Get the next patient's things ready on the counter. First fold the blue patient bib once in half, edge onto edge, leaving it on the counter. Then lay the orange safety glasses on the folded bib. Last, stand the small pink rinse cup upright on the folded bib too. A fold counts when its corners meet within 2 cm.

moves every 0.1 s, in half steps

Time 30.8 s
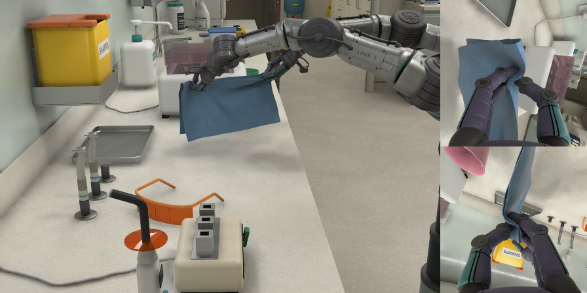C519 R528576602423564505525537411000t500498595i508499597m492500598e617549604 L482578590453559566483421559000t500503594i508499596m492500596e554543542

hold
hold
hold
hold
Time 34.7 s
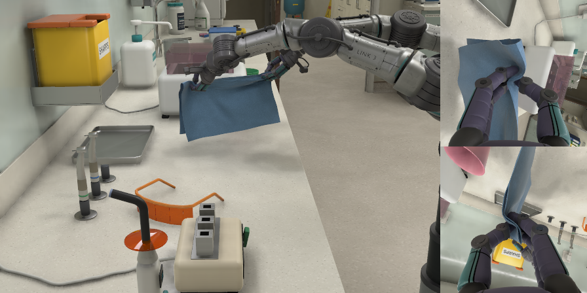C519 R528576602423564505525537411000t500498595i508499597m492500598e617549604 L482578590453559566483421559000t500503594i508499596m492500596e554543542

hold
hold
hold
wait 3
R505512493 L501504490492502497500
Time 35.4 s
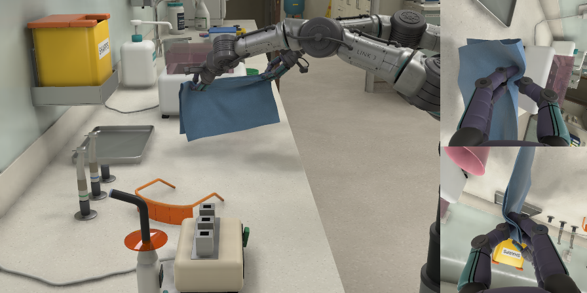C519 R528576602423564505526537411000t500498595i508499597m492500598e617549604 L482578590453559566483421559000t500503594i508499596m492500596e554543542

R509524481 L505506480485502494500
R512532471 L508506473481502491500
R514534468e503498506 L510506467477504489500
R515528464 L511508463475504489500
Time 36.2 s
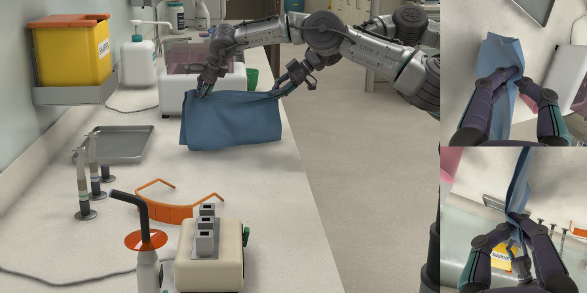C519 R532585588423564505525537411000t500498595i508499597m492500598e617546603 L486581577464582545477446581000t500504595i508499596m492500596e555540542

R515518478 L508532483483502492500
R517524478 L510542489485504492500
R517532476496500497500 L511550491485502492500
R516544470e496514497 L511558481479502489500
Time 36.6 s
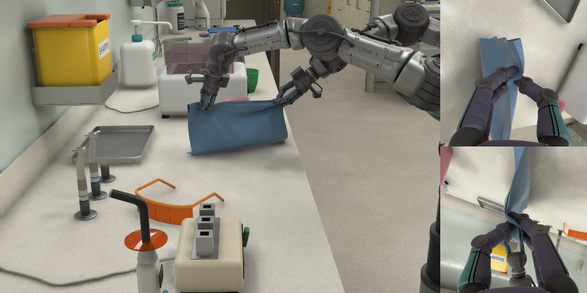C519 R535589583424564504526536410000t500498595i508499597m492500598e617545601 L488589574470588536475456586000t500504595i508500596m492500596e554543544

R517554464494500497500e490534503 L510564467475502489500
R516564456492500499500e489552507 L512568453471502488500
R517570450490500501500e490558503 L515570446467500490500
R519568446488498502500e490564501 L518568442467500490500
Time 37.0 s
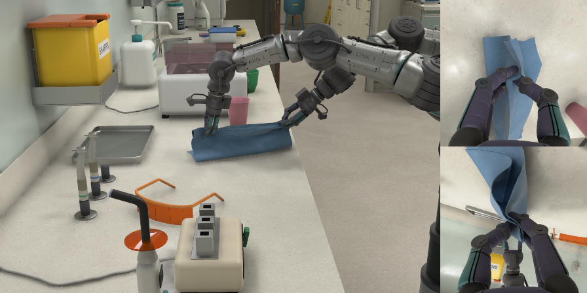C519 R537602575424565501526531409000t500498595i508499597m492500598e615554601 L491603565477596518473476593000t500504595i508500596m492500596e553549545

R522562444486498502500e492558497 L518562440469502488500
R519546446484500502500e495546493 L516548442475502489500i500524481
R519530448483498504500e497536492 L515534446481500489500e496510497
R516516458485498504500e499524496 L512518455487500490500e498508498
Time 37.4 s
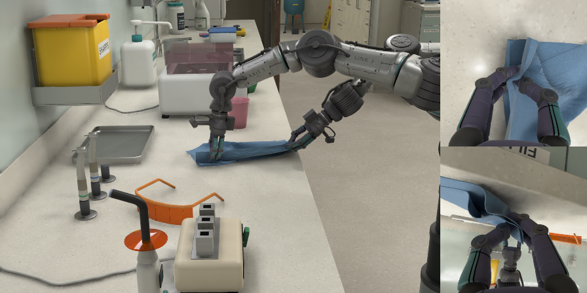C519 R541612564423563493527522406000t500498595i508499597m492500598e613564600 L494613553485599501473494596000t500504595i508500596m492500596e552552545

R512506469490500503500e500516498 L508508467489500492500
R508502483494500501500e500510500 L505504480
Rm500472477e502500502
R504500499498500500500
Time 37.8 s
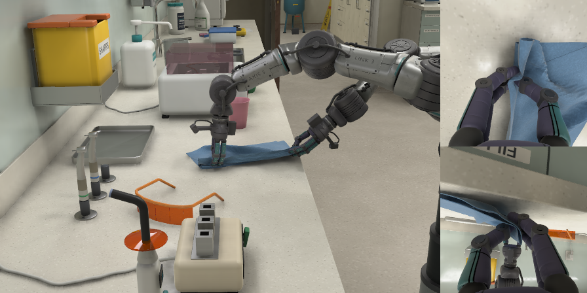C519 R542613560422562490527518405000t500498595i508499597m492500598e613566600 L495614549488599497473500596000t500504595i508500596m492500596e552552545

hold
hold
hold
hold
hold
hold
hold
hold
hold
hold
Rt500527474
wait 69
R502474502496500497500 L500476500
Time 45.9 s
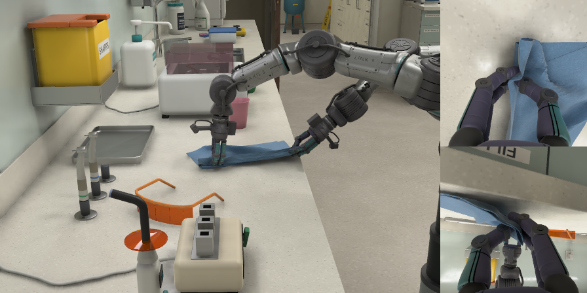C519 R542612560422562489527517405000t500499594i508499598m492500598e613566600 L495614549488599497473500596000t500504595i508500596m492500596e552552545

R501446506493500495500 L499448504500500502500
R501426508491500495500 L499428506
R501418510491500495500e510452517 L497418506499500504500
R501412510491500495500e512452516 L497414506501500504500
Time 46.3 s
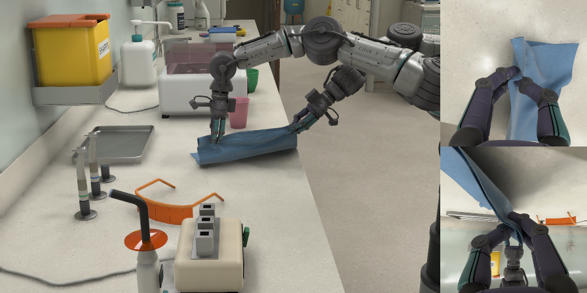C519 R541597562425564485528510404000t500499594i508500598m492500598e615556602 L495598550486599498473498596000t500504595i508500596m492500596e554545545

R501410510489500492500e513454512 L497412506501500504500
R501414510489502492500e513460510 L499416506499500504500
R501424510491502495500e511470508 L499424504499500504500
R501438508493500495500 L497440504
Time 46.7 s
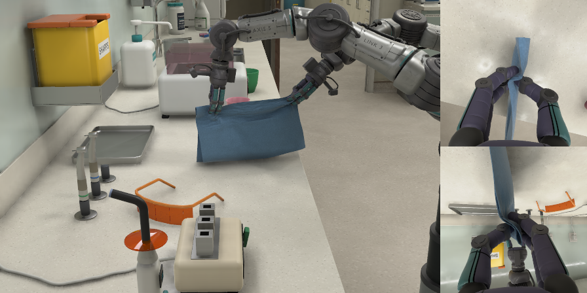C519 R541580564427566481527502404000t500499594i508500598m492500598e617548604 L494582551483599499473496596000t500504595i508500596m492500596e557538544

R501454506495500495500 L498456502
R501474504 L500476500
hold
hold
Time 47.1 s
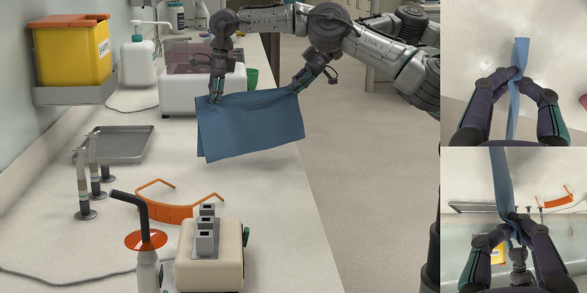C519 R541575564429567480528500404000t500499594i508500598m492500598e618546604 L494577552483599499473496596000t500504595i508500596m492500596e556538542

hold
hold
hold
hold
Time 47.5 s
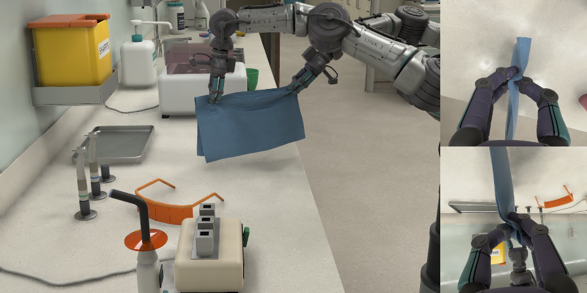C519 R541575564429567480528500404000t500499594i508500598m492500598e618546604 L494577552483599499473496596000t500504595i508500596m492500596e556538542

hold
hold
hold
hold
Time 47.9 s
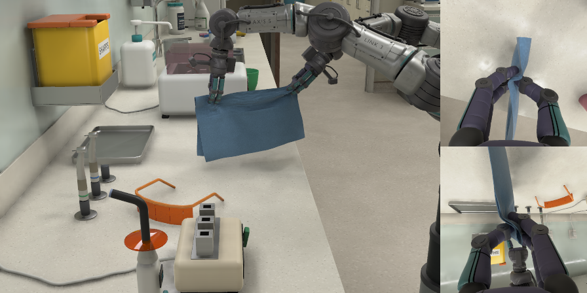C519 R541575564429567480528500404000t500499594i508500598m492500598e618546604 L494577552483599499473496596000t500504595i508500596m492500596e556538542

hold
hold
hold
hold
hold
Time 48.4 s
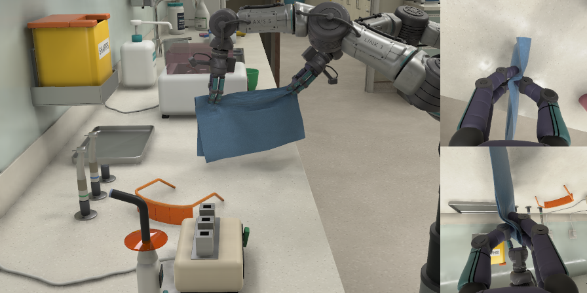C519 R541575564429567480528500404000t500499594i508500598m492500598e618546604 L494577552483599499473496596000t500504595i508500596m492500596e556538542

R501504504 L501506504500500502500
R501508510 L505514511504500503500
R500512518 L502516516508500503500
R497514522 L497516520510500503500
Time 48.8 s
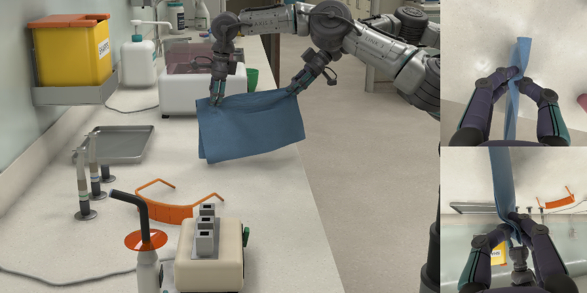C519 R540577566429567480527500404000t500499594i508500598m492500598e618547605 L495580554482598502473493596000t500504595i508500596m492500596e557537544

R495514524 L495516524512500504500
R493514525 L493516525514500504500
R495516524 L493516521509500505500
R496518518 L496516518505500505500
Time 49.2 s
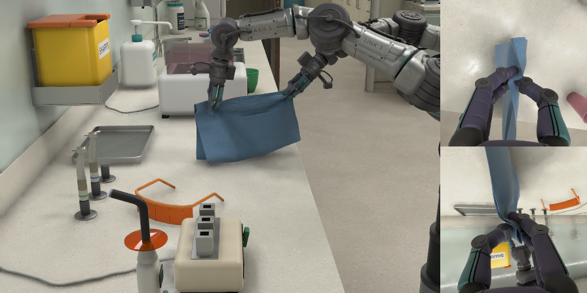C519 R539580571429567480527500404000t500499594i508500598m492500598e618549607 L493583559479597510473484595000t500503595i508500596m492500596e557538544

R499522508 L499520506498500500500
R503528496 L501526494495500495500
R506534483t500527475e496518499 L504530484489500492500
R509536475 L507532477485500492500
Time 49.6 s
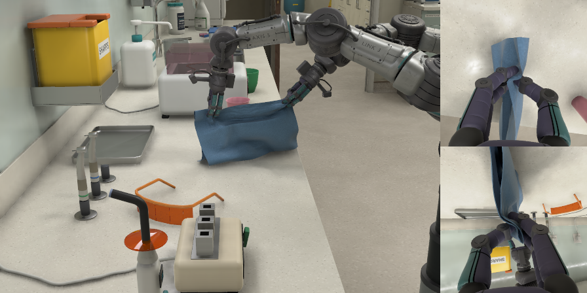C519 R539586571429567480527500404000t500499594i508500598m492500598e617552607 L493588558481598507473488596000t500504595i508500596m492500596e556541545

R512542473 L509536475485500490500
R512546473 L509542475487500490500
R511548477 L509546481491500493500
R510550485 L508546487495500493500
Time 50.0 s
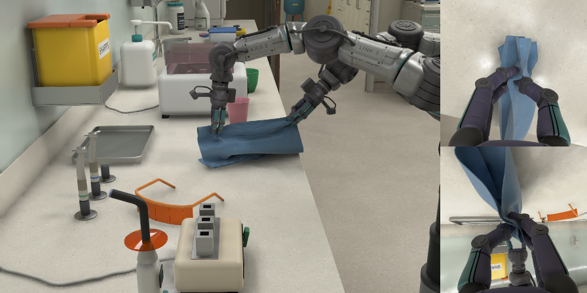C519 R541596565429567480527500404000t500499594i508500598m492500598e616556606 L495597553487599498473499596000t500504595i508500596m492500596e555545546

R511548493 L509546493499500494500
R512548498 L510544497501500492500
R512546500e503530508 L512542500504500488500
R512540502e503534510 L510540501504500488500
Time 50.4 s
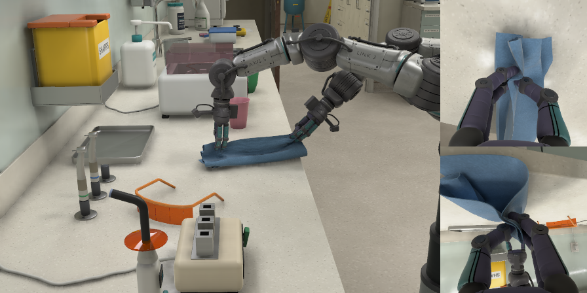C519 R543606564429567480527500404000t500499594i508500598m492500598e616561606 L497607553494600498473500596000t500503595i508500596m492500596e553549546

R512534502e503526508 L508534501504500488500
R510528503 L508530501503500490500
R506520503 L506522501
R504512501 L504514503
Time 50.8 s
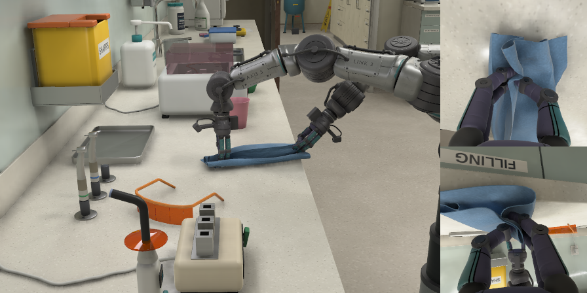C519 R545612565429567480527500404000t500499594i508500598m492500598e616566607 L499614553500600500473500596000t500503595i508500596m492500596e552554545

R502506500 L502508500
hold
hold
L500500500
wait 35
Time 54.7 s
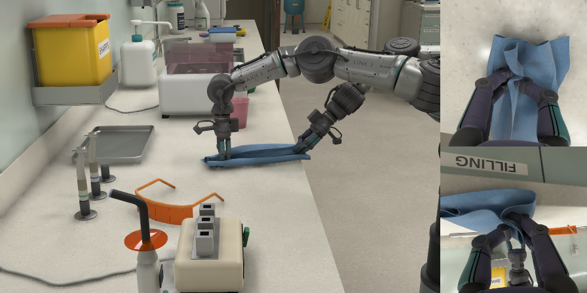C519 R545613565429567480527500404000t500499594i508500598m492500598e616566607 L499615553500600500473500596000t500503595i508500596m492500596e552555545

R497476506 L497476504503500504500
R494450511502500500500 L493450509505500509500
R492428515504500503500 L490430513506500513500
R490416515 L490422515508498515500
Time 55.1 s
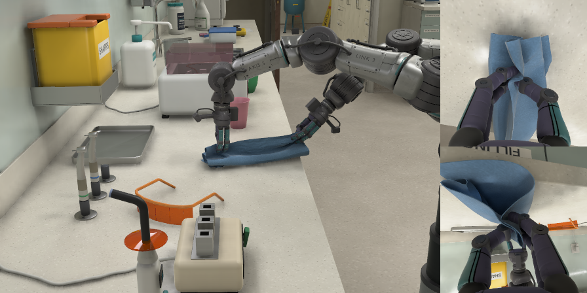C519 R544604567428567481527502404000t500499594i508500598m492500598e617559608 L498606555494600503473496596000t500503595i508500596m492500596e553549545

R487410519504500501500e509450505 L487414519512498516500
R487412524506500501500e509458505 L485412524514498518500
R483422538506500503500e511468508 L481422534519498521500
R480434548505500505500 L480436544527496522500
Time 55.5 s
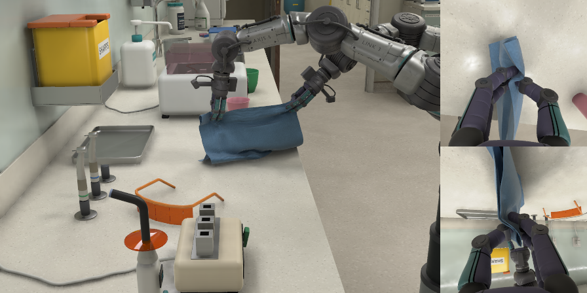C519 R541586572427567483527505404000t500499594i508500598m492500598e619550609 L494588560481597514473482594000t500503594i508500596m492500596e557539545

R479450554507500505500 L479452552532496520500
R478466556508500503500 L479468554534496519500
R478480558508500503500 L476482555534496517500
R480488560508500503500 L478490556536496517500
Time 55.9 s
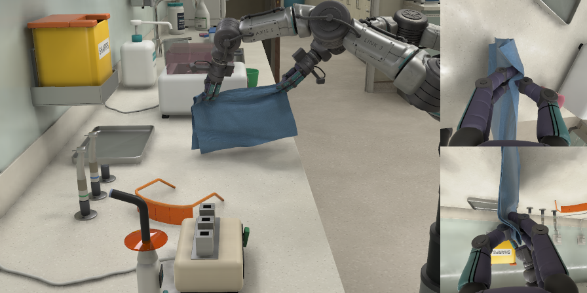C519 R536578584426565486527511404000t500499594i508500598m492500598e620549610 L490580572468588535474456586000t500503594i508499596m492500596e557537544

R480492560507500505500 L478494556536498517500
R480492558507500505500 L479494554534498515500
R483494552506500503500 L481496548531496512500
R486496547506500503500 L484496542527496512500
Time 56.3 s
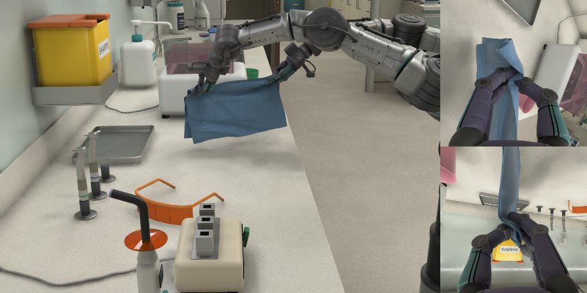C519 R532576596424564489527516405000t500499594i508500598m492500598e619552610 L486579584459573554479434572000t500503594i508499596m492500596e556539543

R487496537506500503500 L487498535521498511500
R490498527 L489500525517498508500
R496500516
L497500504
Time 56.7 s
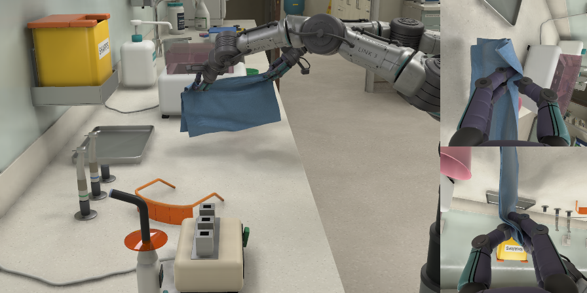C519 R529576602423563490527518406000t500499594i508500598m492500598e618553609 L484578589454564562482425563000t500503594i508499596m492500596e555542543

hold
hold
hold
L500502498
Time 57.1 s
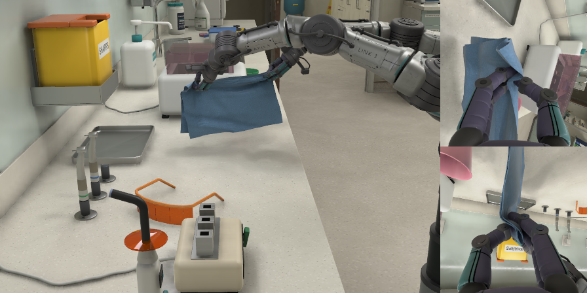C519 R529576602423563490527518406000t500499594i508500598m492500598e618553609 L484578590454563562482425563000t500503594i508499596m492500596e555542543

hold
hold
hold
hold
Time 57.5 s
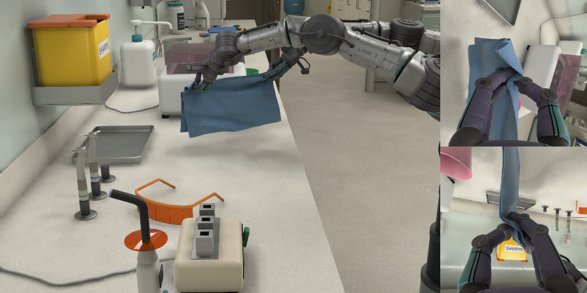C519 R529576602423563490527518406000t500499594i508500598m492500598e618553609 L484578589454563562482425563000t500503594i508499596m492500596e555542543

hold
hold
hold
hold
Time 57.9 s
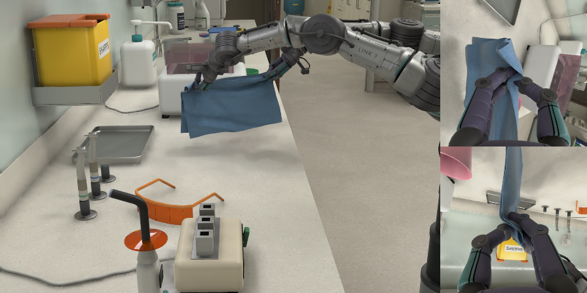C519 R529576602423563490527518406000t500499594i508500598m492500598e618553609 L484578589454563562482425563000t500503594i508499596m492500596e555542543

hold
hold
hold
hold
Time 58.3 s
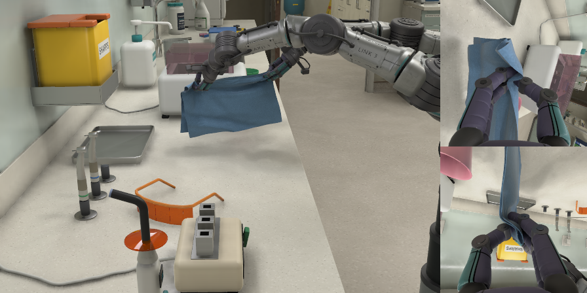C519 R529576602423563490527518406000t500499594i508500598m492500598e618553609 L484578589454563562482425563000t500503594i508499596m492500596e555542543

hold
hold
hold
R502506500 L501508494498502498500
R502512500498502500500 L501516490496502497500
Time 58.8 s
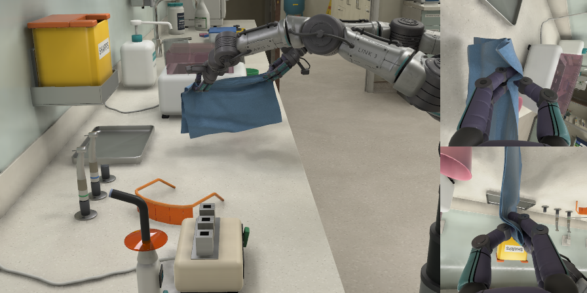C519 R529576602423563490527518405000t500499594i508500598m492500598e618553609 L484579589455564562482425564000t500503594i508499596m492500596e555542543

R500516500500502498500 L501520490492500497500
R500516500503500496500 L503522492490498499500
R502516498 L500524500494496501500
R504518497498500498500 L499526510500496502500
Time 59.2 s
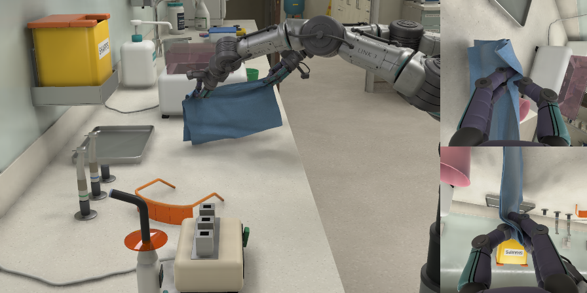C519 R529579601424564490527518405000t500499594i508500598m492500598e618555608 L484583588454567558481428567000t500503594i508499596m492500596e555543544

R505520493 L498526516506498503500
R504522488 L496524514509500505500
R503514490 L497516508508500503500
R503506496
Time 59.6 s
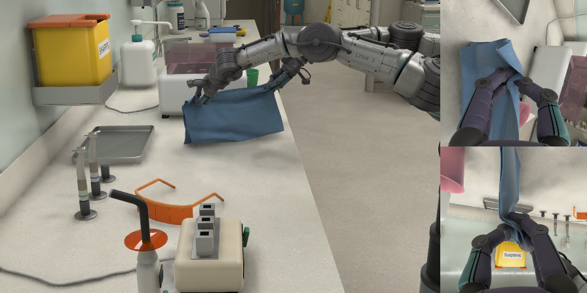C519 R530583600424565490527517405000t500499594i508500598m492500598e618556609 L484587591453563562482425563000t500503594i508499596m492500596e554546544

hold
hold
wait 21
R506514489e503506506 L503510492490498499500
R509528475e507512511 L504520484482498498500
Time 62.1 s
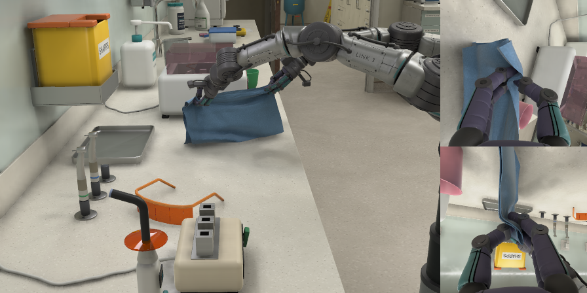C519 R530584598424564490527517405000t500499594i508500598m492500598e618556610 L484589590453566558481428566000t500503594i508499596m492500596e554546545

R513540465 L507528475481502491500
R514546457 L509538465481506487500
R517554450 L512546455478506485500
R520560444 L513552449474506482500
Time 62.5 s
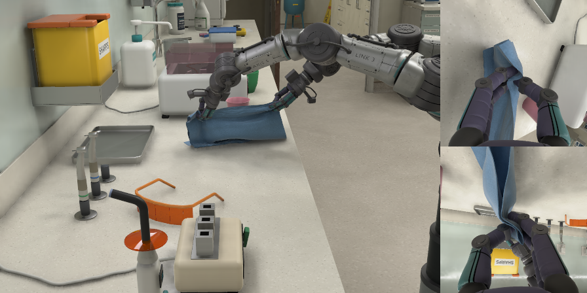C519 R533594589424564490527517405000t500499594i508500598m492500598e618558610 L486597582461578549478440577000t500503594i508499596m492500596e554547545

R520564440 L515556448481510479500
R520564438e488524482 L515556446489510480500
R520562438e488534482 L515554446494506487500
R520554442 L515550450495502493500e494502485
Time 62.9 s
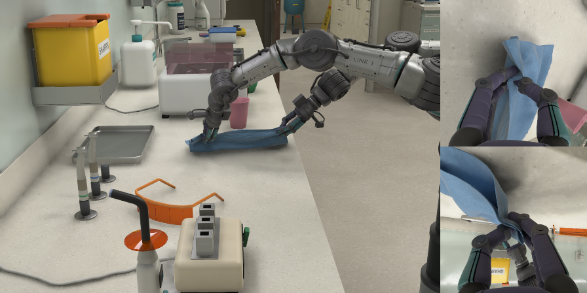C519 R536607576424565490527517405000t500499594i508500598m492500598e616562607 L489608571473585545476449583000t500503594i508499596m492500596e551550541

R517542452 L514540457e496498487
R513530459 L511530465e496496485
R510518471 L507518475e496496487
R509510479500500500500 L506512483
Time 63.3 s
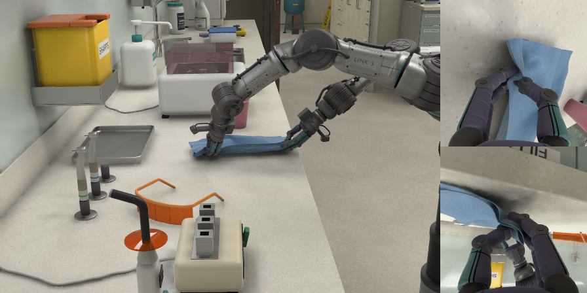C519 R538612569424565490527517405000t500499594i508500598m492500598e615567603 L491614565473586544476450583000t500503594i508499596m492500596e550549539

hold
hold
hold
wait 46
R503500494 L499498492494500497500
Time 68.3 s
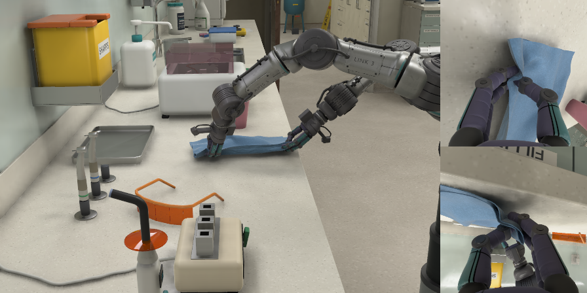C519 R539613569424565490527517405000t500499594i508500598m492500598e614567603 L492614564473586543476451584000t500503594i508499596m492500596e550548538

R503498490 L498494484488500496500
R504496486498500502500 L499492474480500495500
R504496482496498503500 L502492468475500493500
R505498476494498503500 L503494464473500492500
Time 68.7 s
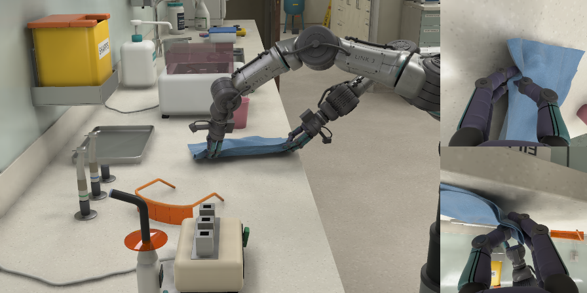C519 R539612566423563489527516405000t500499594i508500598m492500598e614567602 L492613559477593530475464590000t500503594i508500596m492500596e551548540

R505500474494500503500 L503498462473500492500
R505502474494500503500 L503502462475500493500
R505504476494498503500 L503506464477500493500
R505504480494498503500 L504508468479500493500
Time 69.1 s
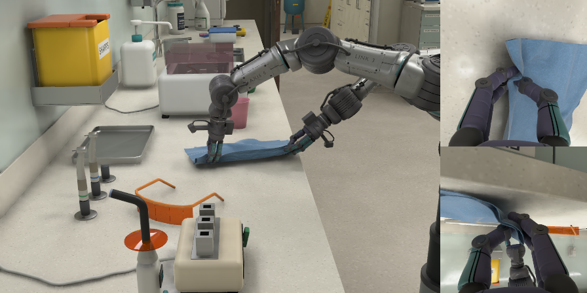C519 R539612561422561486527512405000t500499594i508500598m492500598e614569601 L492613551482597514473482595000t500503594i508500596m492500596e551550542

R504504482494500503500 L503506474482500496500
R506504487 L502504482488500496500
R505502491 L502504488
L501504492496500497500
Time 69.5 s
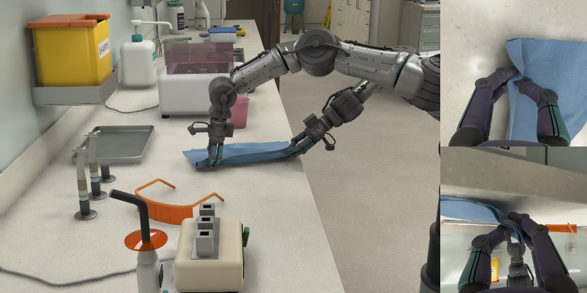C519 R540613559421560485527511404000t500499594i508500598m492500598e614570600 L493614548484598507473489596000t500503594i508500596m492500596e551551543

hold
L500500498
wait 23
L501500496t500475478i500522484m500521484
L501500494498500500500t500488491i500507494m500507494
